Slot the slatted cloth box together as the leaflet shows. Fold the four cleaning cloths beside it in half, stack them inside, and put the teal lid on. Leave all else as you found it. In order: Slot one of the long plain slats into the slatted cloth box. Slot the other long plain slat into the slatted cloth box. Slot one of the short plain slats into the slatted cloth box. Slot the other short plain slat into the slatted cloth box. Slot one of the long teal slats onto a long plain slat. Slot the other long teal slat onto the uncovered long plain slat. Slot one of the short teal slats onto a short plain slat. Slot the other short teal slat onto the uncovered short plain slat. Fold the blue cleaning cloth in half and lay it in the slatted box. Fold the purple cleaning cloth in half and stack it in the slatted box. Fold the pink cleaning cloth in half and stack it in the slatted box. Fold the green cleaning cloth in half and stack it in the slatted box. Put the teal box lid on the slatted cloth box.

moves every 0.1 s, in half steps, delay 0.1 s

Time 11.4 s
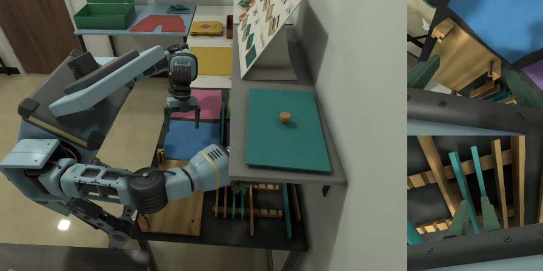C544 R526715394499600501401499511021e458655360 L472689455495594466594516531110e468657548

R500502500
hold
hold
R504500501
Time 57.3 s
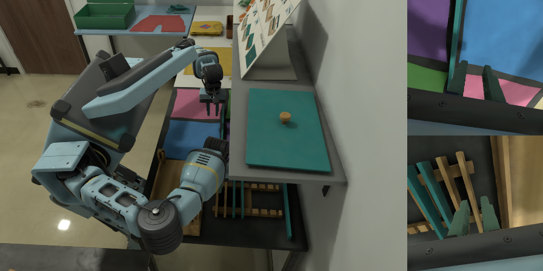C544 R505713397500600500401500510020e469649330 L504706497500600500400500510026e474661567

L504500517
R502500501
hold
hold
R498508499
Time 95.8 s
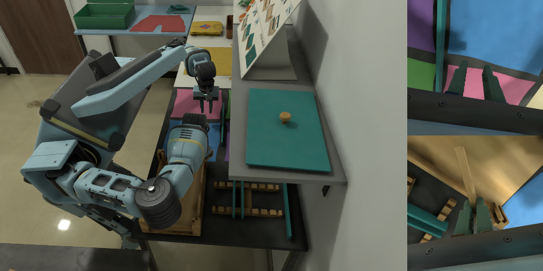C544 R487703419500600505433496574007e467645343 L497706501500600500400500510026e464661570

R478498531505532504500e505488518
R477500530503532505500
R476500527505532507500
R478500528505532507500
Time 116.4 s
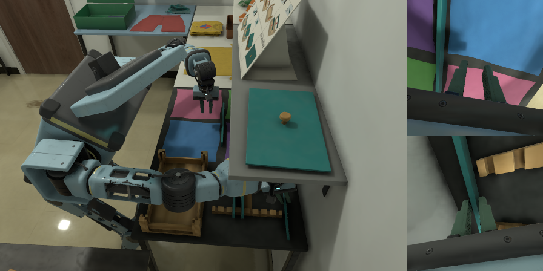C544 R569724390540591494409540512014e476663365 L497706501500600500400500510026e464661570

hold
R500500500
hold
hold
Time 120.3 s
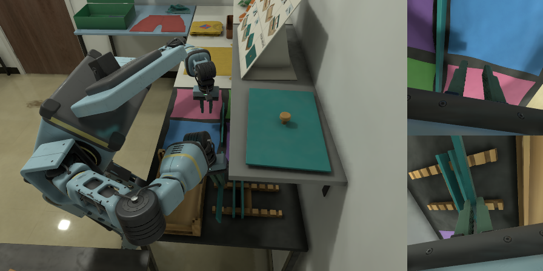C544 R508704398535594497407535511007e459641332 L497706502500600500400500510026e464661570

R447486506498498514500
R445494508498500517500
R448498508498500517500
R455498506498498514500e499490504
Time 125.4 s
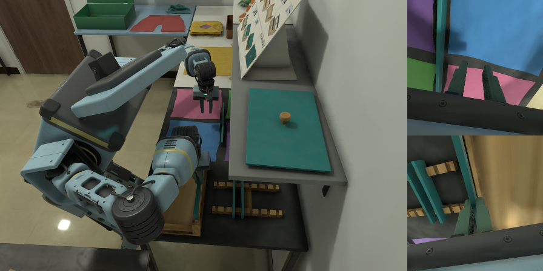C544 R490704401517598495402518509007e458639331 L497706501500600500400500510026e464661570

R500500503
hold
hold
hold
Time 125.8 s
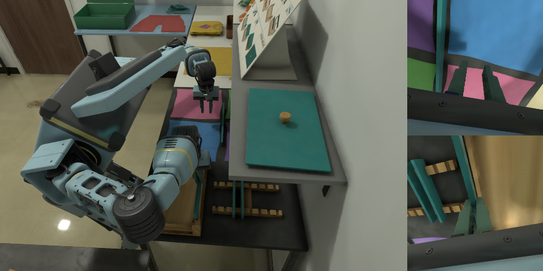C544 R490704401517598495402518509007e459639332 L497706501500600500400500510026e464661570

hold
R500500503
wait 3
R499500502
R500500503
hold
R500500500
hold
hold
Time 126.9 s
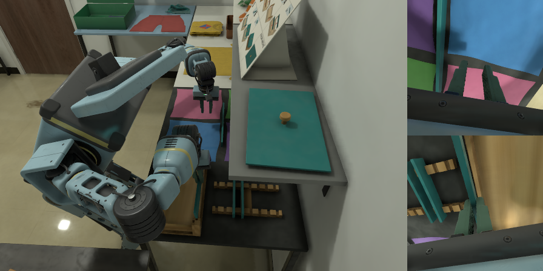C544 R490704401517598495402518509007e459639332 L497706501500600500400500510026e464661570

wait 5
R500502500
R500504500503500500500
hold
R501502498
R502502501503500500500
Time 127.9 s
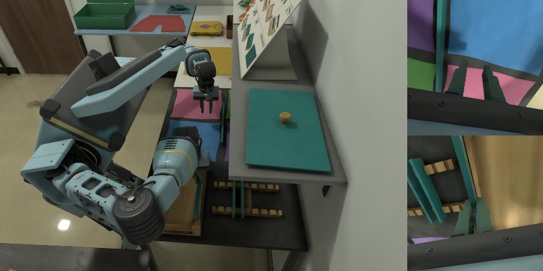C544 R490704401517598496402518509007e459639331 L497706501500600500400500510026e464661570

R500502500
R500502500
hold
hold
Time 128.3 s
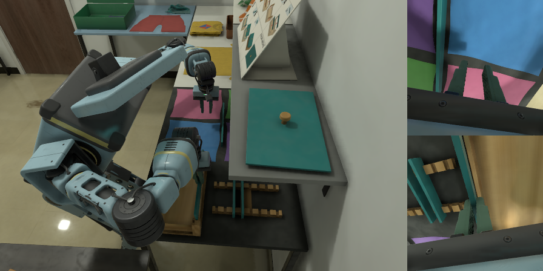C544 R490705401517598497402517509007e458640331 L497706501500600500400500510026e464661570

hold
R497500500
R497500500500502500500
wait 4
R500500500502500501500
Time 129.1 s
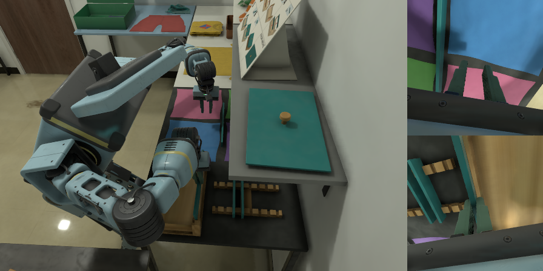C544 R490705401517598497402517510007e458640331 L497706501500600500400500510026e464661570

R500502500502500504500
hold
R501502498502500504500
R501502498502500507500
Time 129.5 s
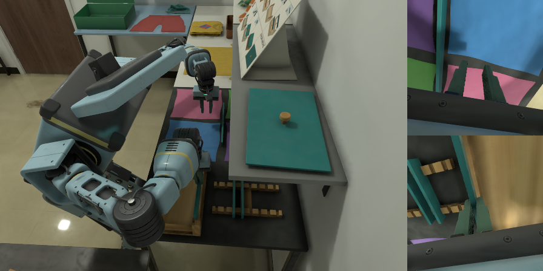C544 R490705401515599498402515510007e458640331 L497706501500600500400500510026e464661570

R500502500500500506500
R502502501500500506500
R502502501500500506500
R500502500501500508500
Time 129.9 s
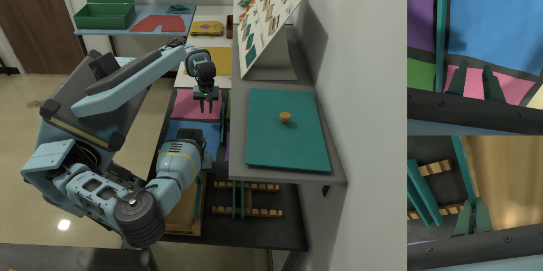C544 R490706401510599499401510510007e459641331 L497706502500600500400500510026e464661570

R500504500501500508500
R503504500500500506500
R503504500500500506500
R500504500502500507500
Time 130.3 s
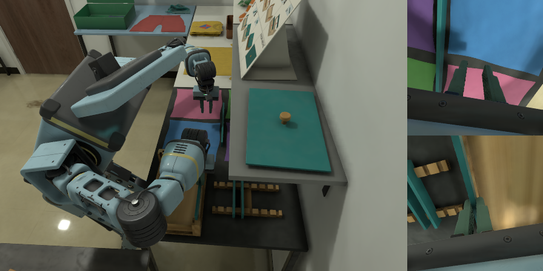C544 R491707401505600499401505510007e460642331 L497706501500600500400500510026e464661570

R501504498502500507500
R501502498500500506500
hold
hold
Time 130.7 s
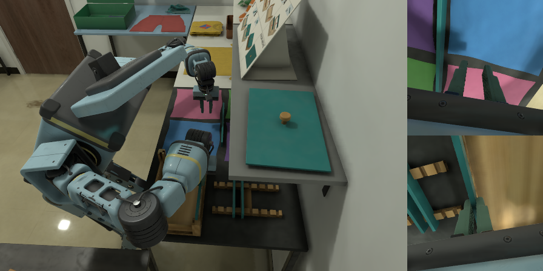C544 R491707401500600500401500510007e460644332 L497706501500600500400500510026e464661570

hold
R502504501
R502508501
R500510500
R500510500
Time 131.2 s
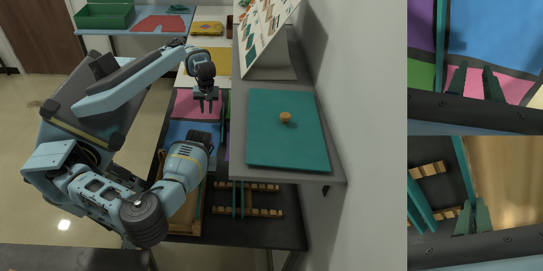C544 R491708401500600500401500510007e460644332 L497706501500600500400500510026e464661570

R500510500
R500510500
R500510500
R500510500
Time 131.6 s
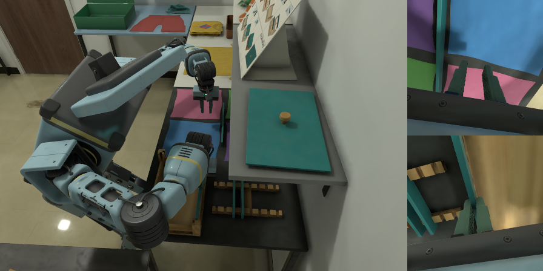C544 R491711401500600500401500510007e461645332 L497706501500600500400500510026e464661570

R500508500
R500506500
R500506500
R500506500
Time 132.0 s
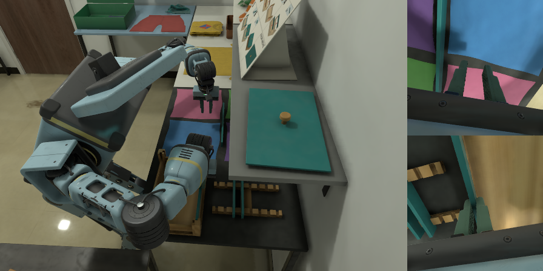C544 R491712401500600500401500510007e461646332 L497706501500600500400500510026e464661570

R500504500
R500504500
R500506500
R500508500
R500500500
hold
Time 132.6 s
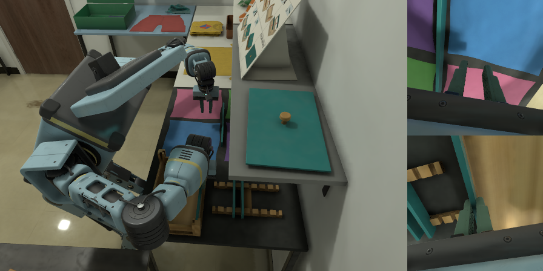C544 R491713401500600500401500510007e461647332 L497706501500600500400500510026e464661570

hold
hold
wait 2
R500500500500500500513
hold
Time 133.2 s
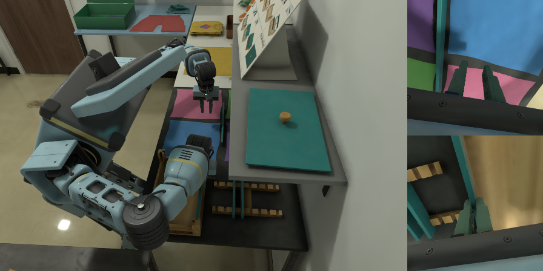C544 R491713401500600500401500510007e461647332 L497706501500600500400500510026e464661570

hold
hold
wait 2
R500496500 L507504501
R500490500 L516508500
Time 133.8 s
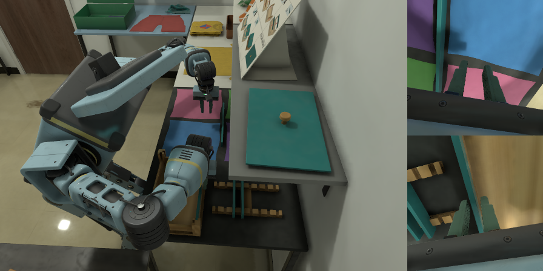C544 R491713401500600500401500510020e461647332 L497706501500600500400500510026e464661570

R501484498497500500500 L524514500
R501482498 L533520499500498500500
R498478499 L540524500
R494474495 L543526500
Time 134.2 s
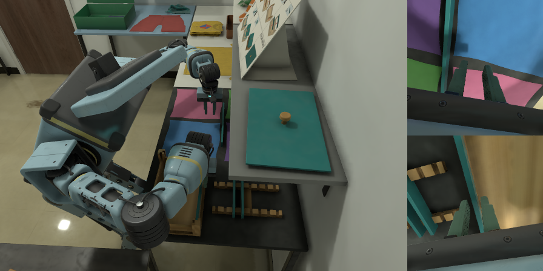C544 R491710401500600499401500510020e461645332 L502709501500600500400500509026e465662569

R486474485 L541524499
R474478475 L537520497
R469480462 L533518499
R468482454 L530516499
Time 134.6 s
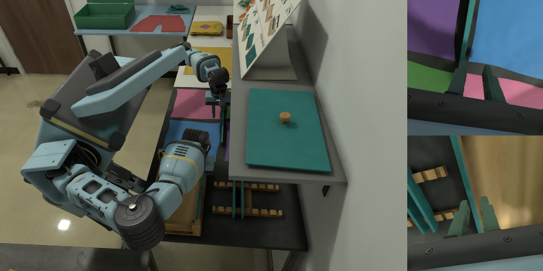C544 R488705398500600499401500510020e458643329 L511714501499600500400499509026e469665566

R469484444e451492452 L523516498
R469488436 L514518499
R468488433 L507520501
R468488433 L503522500
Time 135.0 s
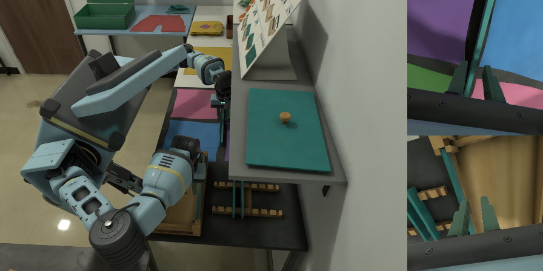C544 R481701386501600499401501510020e447642318 L516718501500600500400500509026e471666564

R468488433 L500522500
R470488434 L500520500
R473488439e437506466 L500518500
R477490448 L500516500e499500502
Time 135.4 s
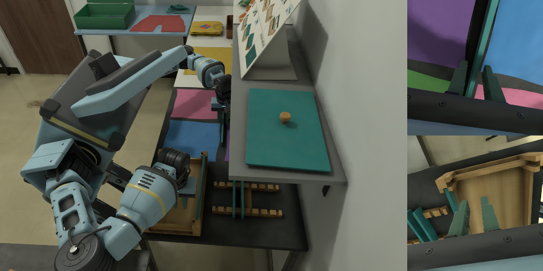C544 R474698371500600500401500510020e432645307 L517723501500600500400500509026e471668564

R480492462 L500512500
R487496473 L502508501
L500506500
hold
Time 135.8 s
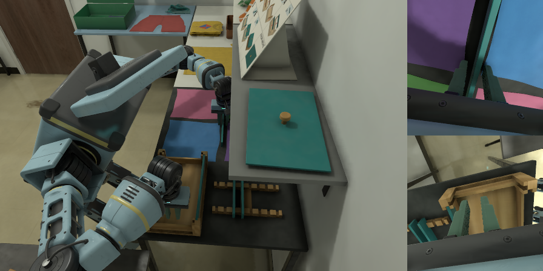C544 R469697362500600500401500510020e422647302 L517726501500600500400500509026e471668564

R500500500
hold
L500500500500500500474
hold
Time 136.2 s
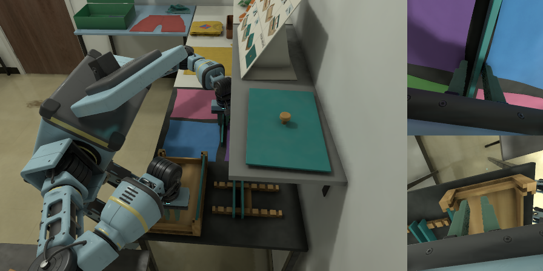C544 R469697362500600499401500510020e422647302 L517726501500600500400500509026e471668564

hold
hold
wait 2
L500496500
L500490500
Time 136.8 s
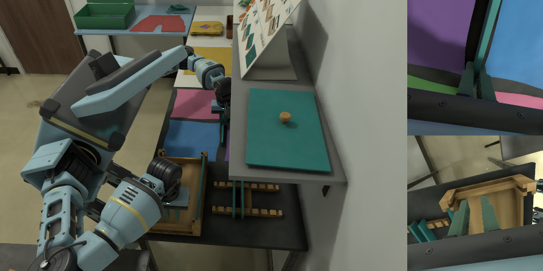C544 R469697362500600499401500510020e422647302 L517726501500600500400500509007e471668564

L497482500
L497476500
L497470500
L491466498
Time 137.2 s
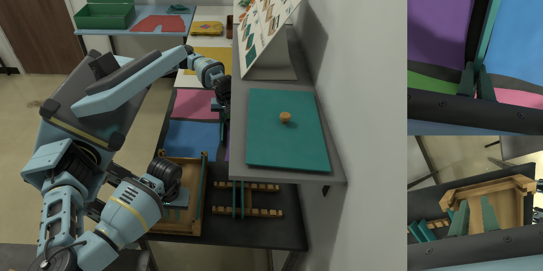C544 R469697362500600499401500510020e422647302 L516722501500600500400500509007e471667564

L471462491
L451458486
L441456483
L441456480
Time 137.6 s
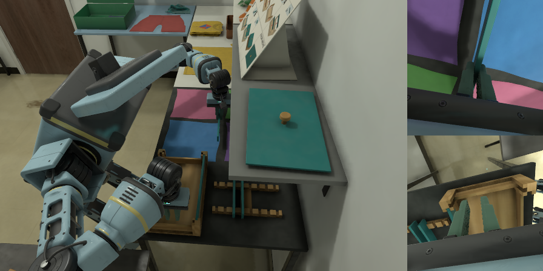C544 R469697362500600499401500510020e422647302 L510714500500600500400500509007e470665565

L443464471
L443470459500500500500e513480488
L445478444
L447484436
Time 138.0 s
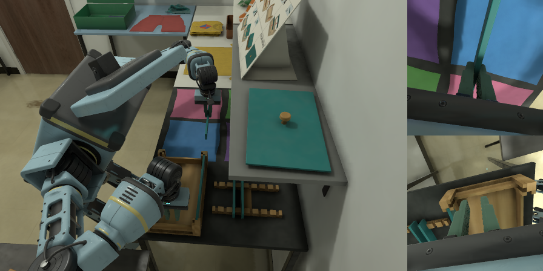C544 R469697362500600499401500510020e422647302 L497706493500600500400500509007e470661565

L447486433
L447486433
L449488431499502502500
L453492430e544486432
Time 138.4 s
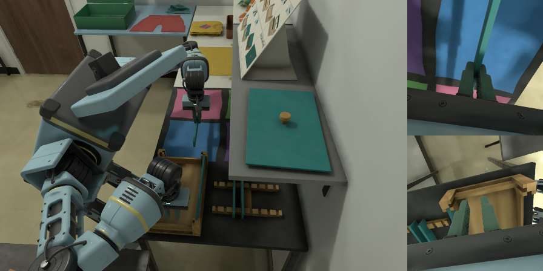C544 R469697362500600499401500510020e422647302 L485702478500600500400500509007e479659554

L457494425500500503500e544484425
L458498424499500504500e541490416
L459500422500500506500e538494414
L459498422500500506500e532494411
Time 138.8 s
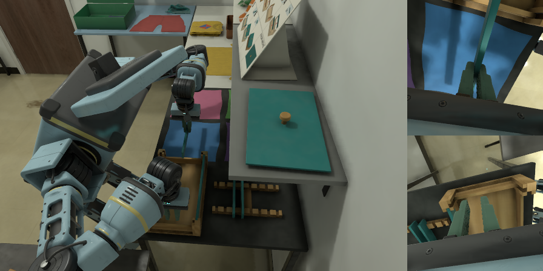C544 R469697362500600499401500510020e422647302 L475701462498600500400498509007e489656538

L459496422499500504500e524488409
L459500422499500504500
L459500422500500506500
L459500425500500506500
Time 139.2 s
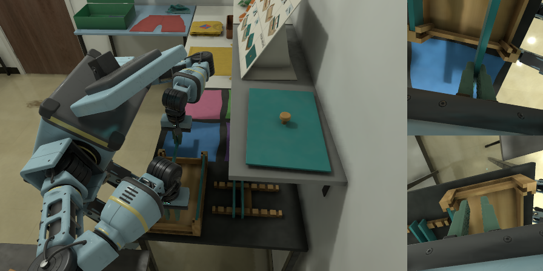C544 R469697362500600499401500510020e422646302 L466701445494600501401494509007e495654517

L459498425499502504500
L459498425499502504500
L463500430500500506500
L466500439502500507500
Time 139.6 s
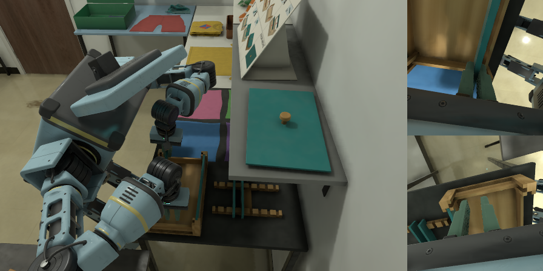C544 R469697362500600499401500510020e422646302 L457700428491600502401490510007e495654497

L471502442502500507500
L471502445502500504500
L472502449502500504500
L476500455502500504500
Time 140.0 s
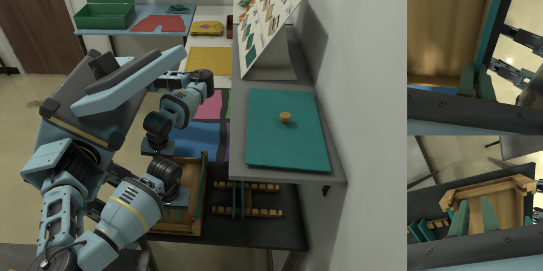C544 R469697362500600499401500510020e422646302 L450701415486599504401486510007e493654481

L481500467
L487500478500500503500
L494500489
hold
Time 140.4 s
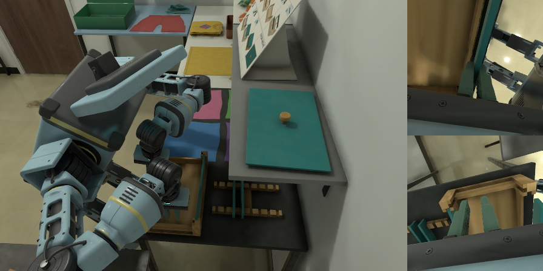C544 R469697362500600499401500510020e422646302 L445701407484599505402483510007e490655473

hold
hold
L501502498
L501506498
L500508500
